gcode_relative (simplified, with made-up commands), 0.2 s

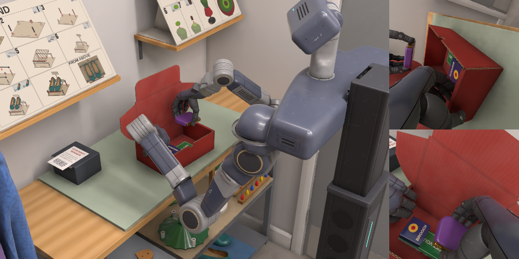R 520 -46 155, 6 15 -99, 100 -1 6, 56, tips 15 10 124, 21 81 125, 4 81 125, -13 81 122, -28 77 109. L 554 95 78, 58 -7 -81, 22 97 7, 26, tips 15 -26 124, 21 -68 126, 4 -67 125, -12 -67 121, -28 -70 109. Base. Camera -407 1090 1033, 52 -67 -53, -79 -61 0

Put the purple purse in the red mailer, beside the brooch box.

T1 G91 G1 X0.0 Y0.0 Z0.0 A0.0 B0.0 C0.0 S41.1
T2 G91 G1 X-0.4 Y0.3 Z20.3
